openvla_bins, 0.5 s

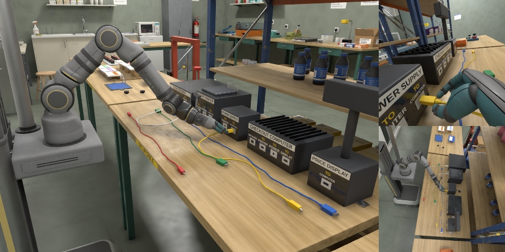R 130 18 1102, 76 43 49, 40 29 -87, 5, tips 9 28 103, 13 53 105, 6 38 53. Base. Camera 444, 0 -94 -35

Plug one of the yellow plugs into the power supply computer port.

128 128 128 128 128 128 30 130 125 129 128 129 128 128 127 134 128 128 128
